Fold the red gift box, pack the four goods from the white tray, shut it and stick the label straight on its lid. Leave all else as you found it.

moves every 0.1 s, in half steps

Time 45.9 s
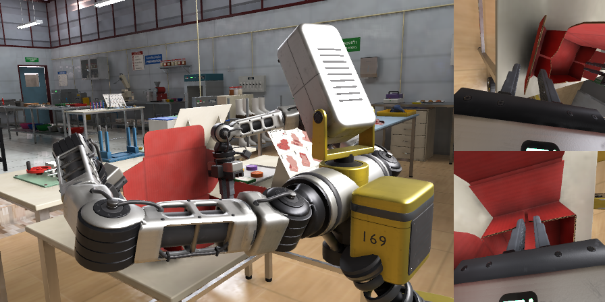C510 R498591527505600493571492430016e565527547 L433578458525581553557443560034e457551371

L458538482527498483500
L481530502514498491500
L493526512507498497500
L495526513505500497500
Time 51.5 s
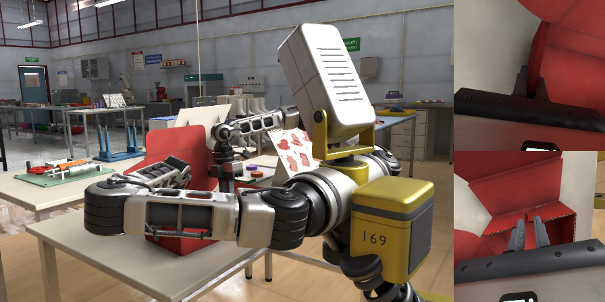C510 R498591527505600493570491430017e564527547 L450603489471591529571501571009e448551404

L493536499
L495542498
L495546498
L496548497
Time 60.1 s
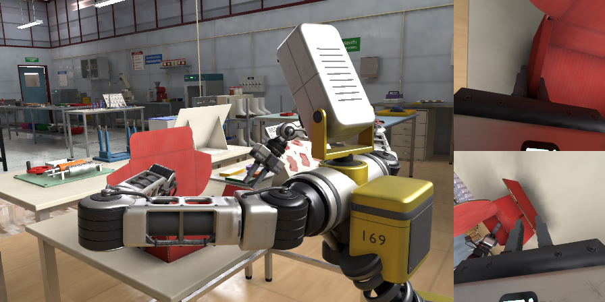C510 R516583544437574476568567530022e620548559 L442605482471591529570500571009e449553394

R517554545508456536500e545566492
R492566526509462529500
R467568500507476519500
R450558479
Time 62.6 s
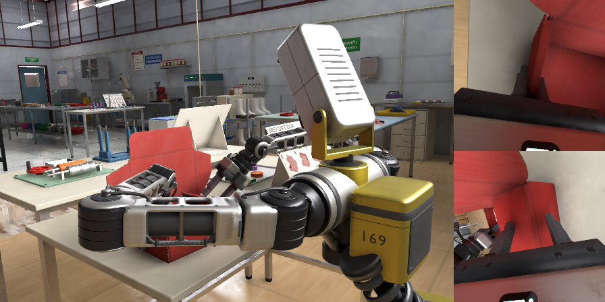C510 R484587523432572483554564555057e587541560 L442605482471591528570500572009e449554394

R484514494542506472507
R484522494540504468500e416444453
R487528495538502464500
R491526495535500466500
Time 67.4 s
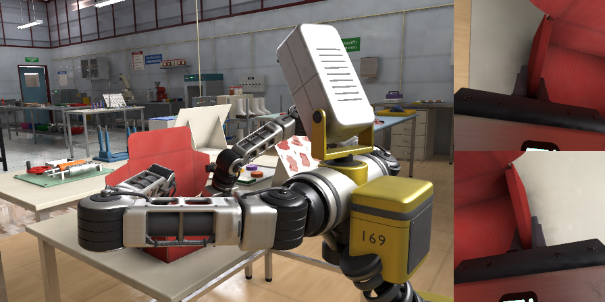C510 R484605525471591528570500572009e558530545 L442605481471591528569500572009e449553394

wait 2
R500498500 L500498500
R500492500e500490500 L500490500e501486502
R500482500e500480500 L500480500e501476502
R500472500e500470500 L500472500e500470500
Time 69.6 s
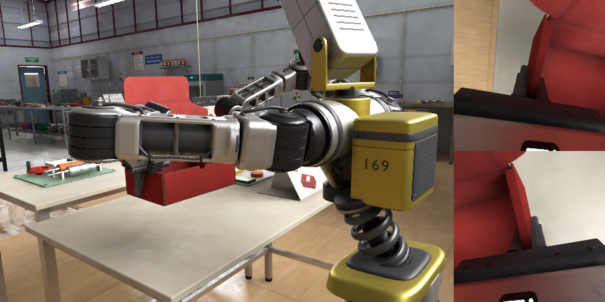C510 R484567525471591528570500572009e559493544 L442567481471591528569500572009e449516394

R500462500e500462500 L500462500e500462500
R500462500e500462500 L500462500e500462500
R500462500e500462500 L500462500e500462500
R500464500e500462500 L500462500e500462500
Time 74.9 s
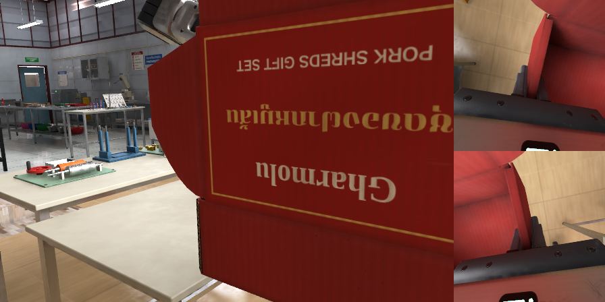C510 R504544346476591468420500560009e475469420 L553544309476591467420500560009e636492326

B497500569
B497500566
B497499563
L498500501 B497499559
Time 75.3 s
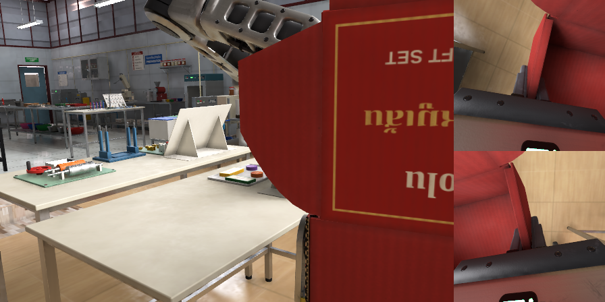C510 R525544334483591464410500543009e482469400 L581544308483591463409500542009e659492341

B498500555
R498500501 B498500551
B498500547
B498500543
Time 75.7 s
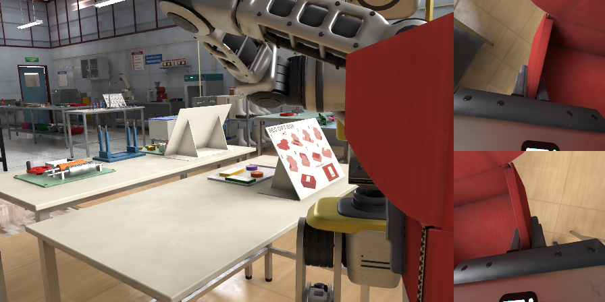C510 R543544328488591461404500528009e490469386 L601544311489591461404500528009e674492356

L498498501 B498500539
B499500534
B499500528
B499500523
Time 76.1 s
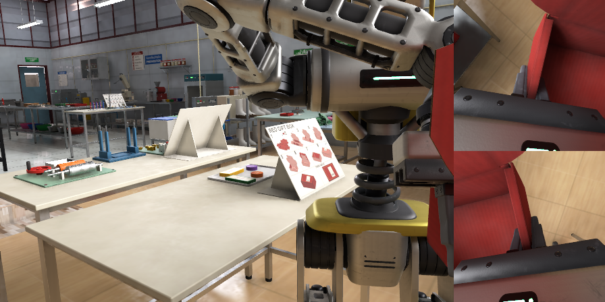C510 R554544326492592460402500519009e497469378 L614544314493591460402500519009e683492367

B499500519
B499500514
R498500501 L497500499 B500500509
hold
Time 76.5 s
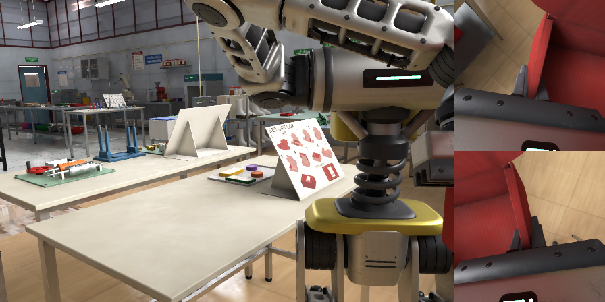C510 R558544325494591460401500515009e500469375 L619544316494591460401500515009e686492372

B497500496
B490500487
B482500478
R499498503 B475501469
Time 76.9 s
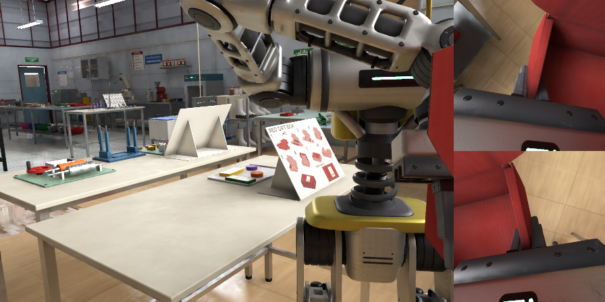C510 R553545332492592461402500520009e498469381 L613544319492591460402500520009e684492372

L498498501 B468501460
R498498501 B462502452
R499498503498502501500 B456502445
B451503438
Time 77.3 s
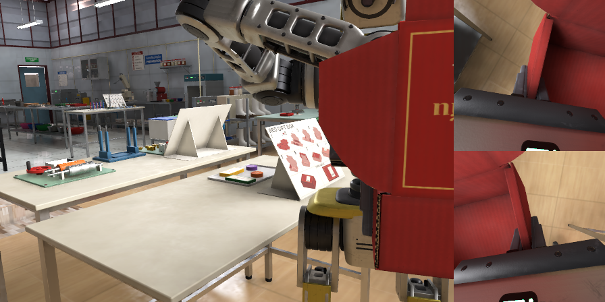C510 R540545354486591462406500535009e493469410 L597544333486591462406500535009e676492373

L501498502 B447503432
R499498503 B443504428
B440504425
L501500502 B439504422
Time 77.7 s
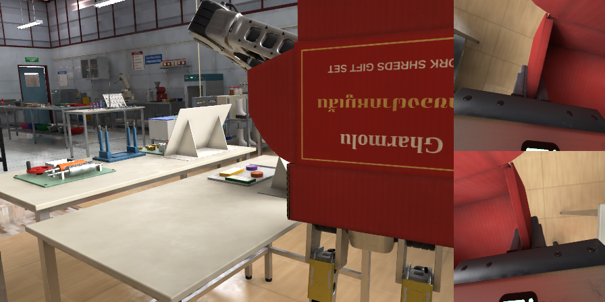C510 R527544391478591466417500556009e494469454 L578544357478591466417500555009e664492378

B438505420
B438505420
B438505422
B440504424
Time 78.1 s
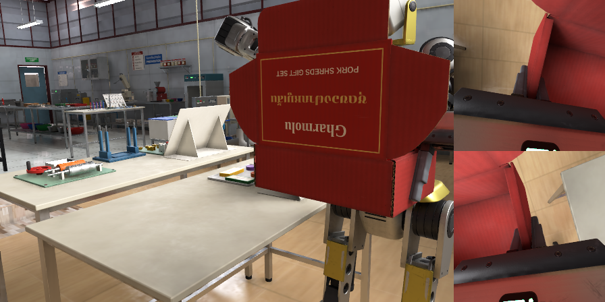C510 R523544431470591473433500574009e506469501 L564544386470591472432500574009e653492386

B443504427
B447503432
L501500497 B451503437
B455502443
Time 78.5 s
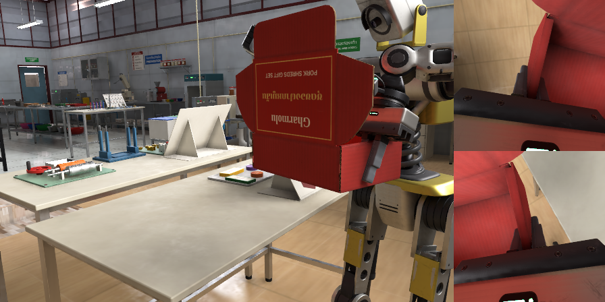C510 R527544465465591479449500586009e525469538 L558544413465591479449500586009e645492395

R499500498 B461502451
R499500498 B468501459
L501502497501498497500 B475501467
R498502496 B481500476
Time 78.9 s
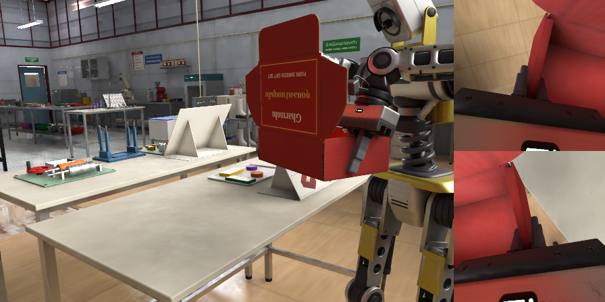C510 R533544484463591484460500592009e541469559 L558544428463591483459500591009e641492401

B489500486
R499500498 L501500497
R498500496
hold
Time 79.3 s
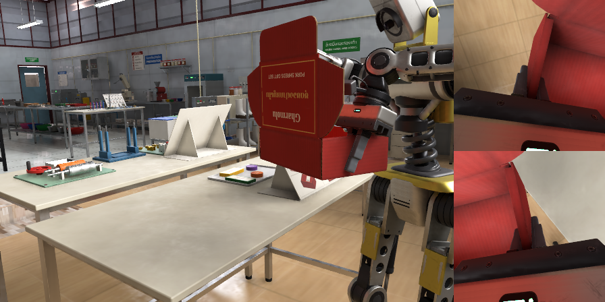C510 R534545486463592485461500592009e545469562 L558544430463591484460500592009e641492403

hold
hold
hold
R500500500
B504500495
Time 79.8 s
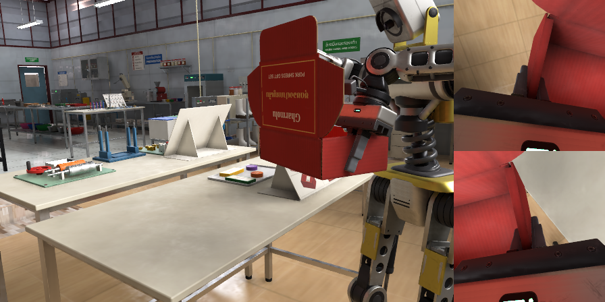C510 R534544486463592484461500592009e545469562 L558544430463591484461500592009e641492403

B511500484
B516500476
L496502500 B514500479
hold
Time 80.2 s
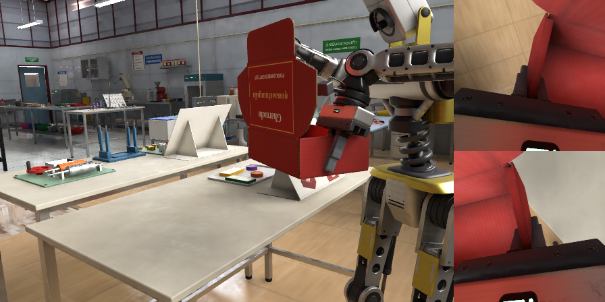C510 R526545491462592487466500594009e542469565 L547544433462591486466500594009e628492401

hold
B500500499
B502500497
B504500495
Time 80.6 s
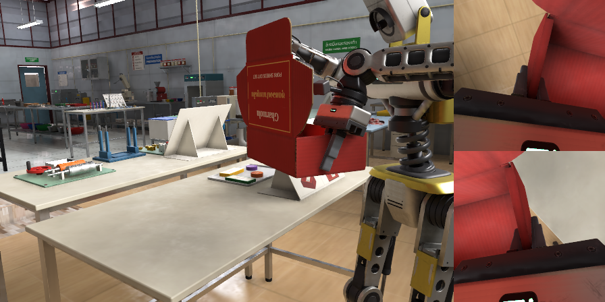C510 R526544491462591487467500594009e541469566 L546544433462591486467500594009e627492401

B505500494
B506500492
B506500491
B507500490
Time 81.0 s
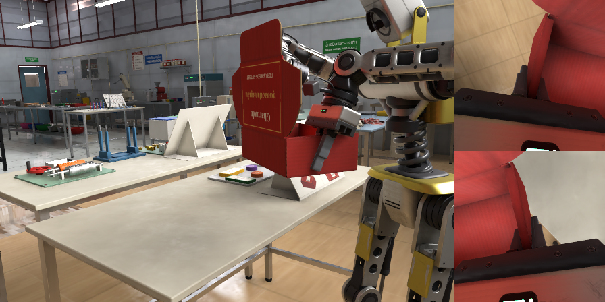C510 R523544493462592488469500595009e540469567 L541544435461591487469500595009e622492400

B507500489
B508499488
B509499487
B509500487
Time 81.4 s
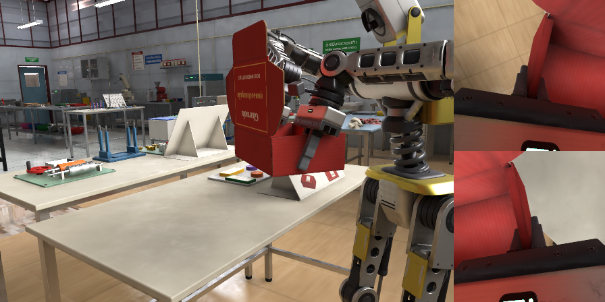C510 R518544496461592489473500596009e538469570 L535544437461591488472500596009e614492400

B509500486
B510500486
B510500485
B510500485
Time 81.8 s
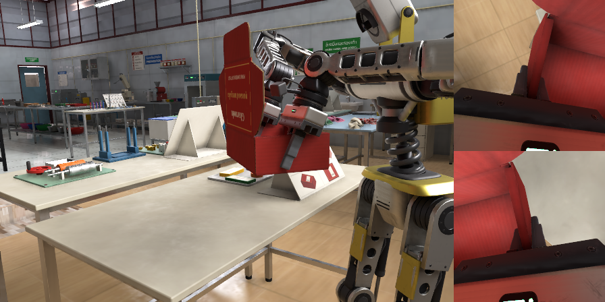C510 R513544500461592491477500597009e536469573 L527544441461591490476500597009e604492400

B511500484
B511500484
B511500485
B510500485
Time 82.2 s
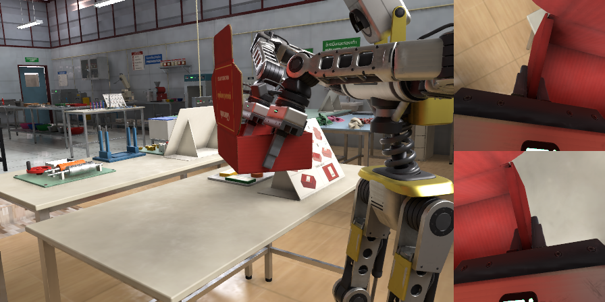C510 R507544505460592493482500598009e533469576 L518544444460591492481500598009e593492400

B510500485
B510500485
B510500486
B509500487
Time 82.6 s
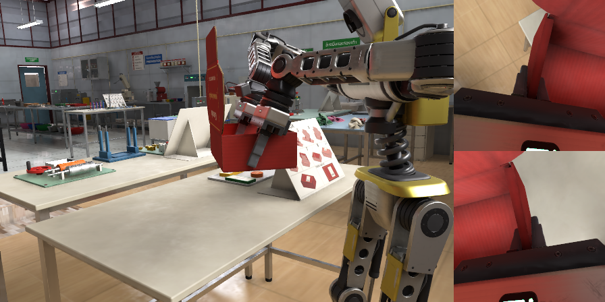C510 R502544509460592495486500599009e532469579 L510544449460591494486500599009e583492401

B509499487
B508499488
B507500489
B507500490
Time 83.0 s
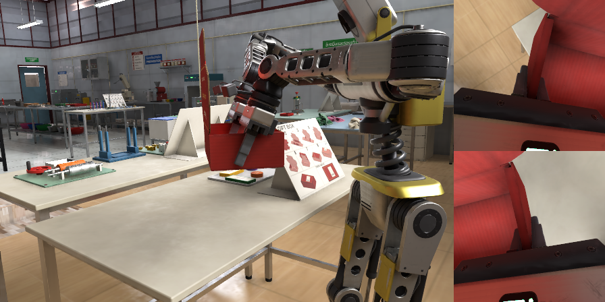C510 R498544513460592496490500599009e530469582 L504544453460591495489500599009e575492402

B506500491
B505500492
B504500493
B504500495
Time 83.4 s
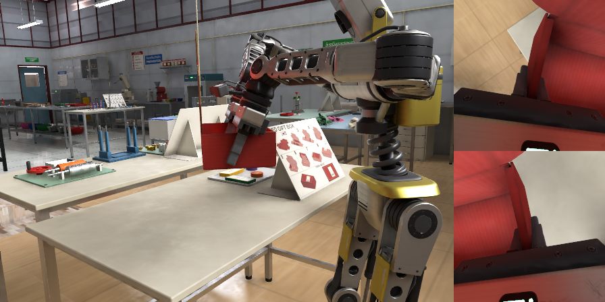C510 R495544516460592497492500600009e529469584 L500544455460591496492500600009e570492403

B503500496
hold
hold
hold
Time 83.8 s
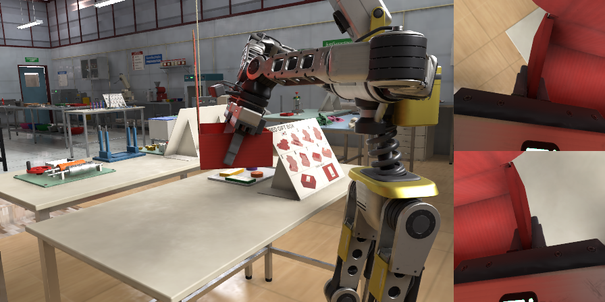C510 R495544517460592497493500600009e529469585 L499544456460591497493500600009e568492403

hold
hold
R500500500
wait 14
R493510514 L493510514
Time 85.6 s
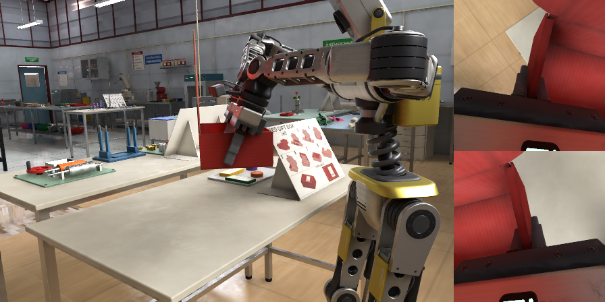C510 R494545517460591497493500600009e529469585 L499544456459591497493500600009e568492403

R483524530 L486524531
R471544551 L474544552
R463560566499500503500 L465560567499496498500
R460568574 L464568574
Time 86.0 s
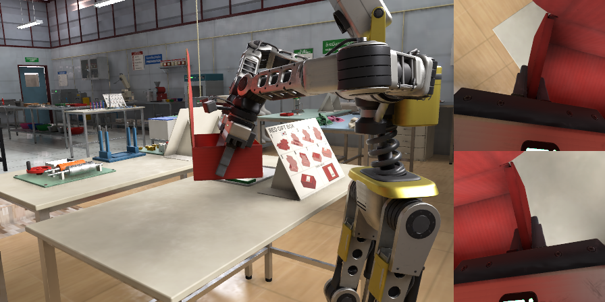C510 R488556529460592497493501600009e528474593 L492555468460591496492501600009e558495410

R461572573501498502500 L466572573502496499500
R463576566 L468578568
R466582560 L471584560
R476592542e493568519 L478592543500498500500
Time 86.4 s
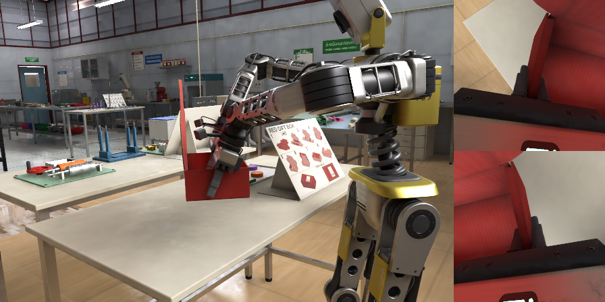C510 R481573544460592496491500600009e528485602 L486573483460592496490500600009e546504424

R487602524e490574502 L488600526
R493606510e490572487 L496604511
R498602501e495582489 L501602502e498532514
R499586498e499576489 L502588499e499540521
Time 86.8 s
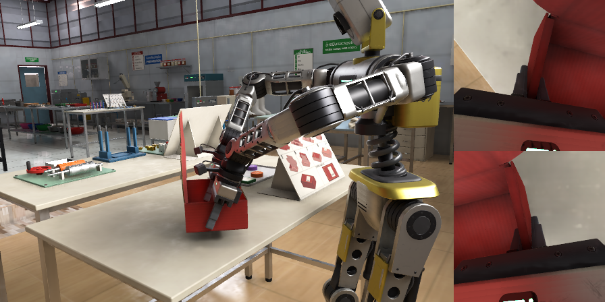C510 R480596546460592496491500600009e526502601 L485596485460591496490500600009e543515431

R500568500 L500568500
R502546499 L502548499
R502528499 L502528499
R500512500
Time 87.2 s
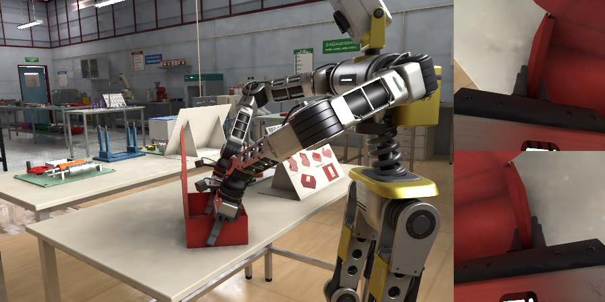C510 R480605546460592497491500600009e526510599 L485605485460592496491500600009e543521434

L500502500
L500502500
hold
R497502499500500500515 L500502500500500500515
hold
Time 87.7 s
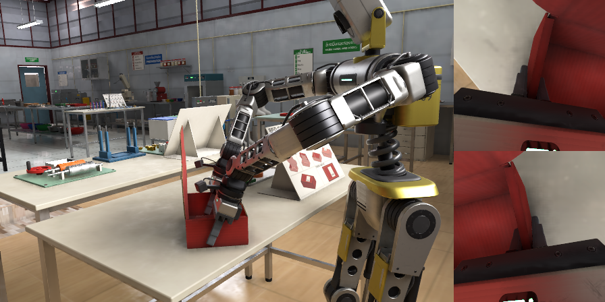C510 R480605546460592496491500600023e526510599 L485605485460591496491500600022e543521434

hold
hold
R501500502 L502498499
R512476501 L512474501
R523446502 L526442503
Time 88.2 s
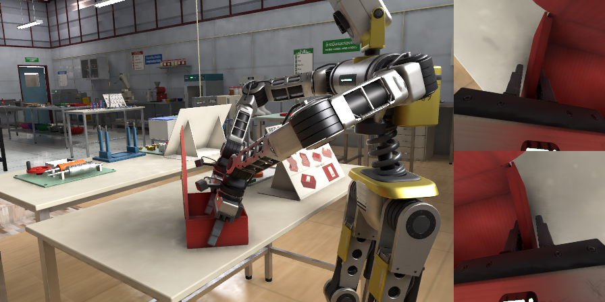C510 R481603546461592496491500600024e526509600 L486603485460592496491500600024e543520433

R531414505 L537410505
R536402510500500500504 L542396500502494499503
R530408532499506498500 L532398487515476489500
R520424561499512494509 L519408474528456476500
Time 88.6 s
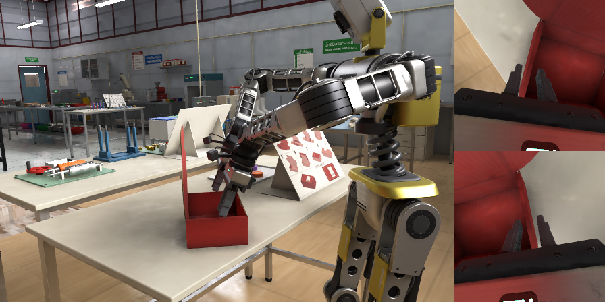C510 R488583549460592497493500600028e530497610 L494582484463593497483496598027e546510424

R508452589498518490500 L508416465535444470500
R502476607496522486508 L503424463537440470503
R497490616496526486500e552488568 L499430465538440469500
R495496617496526486507 L497432466538440469500
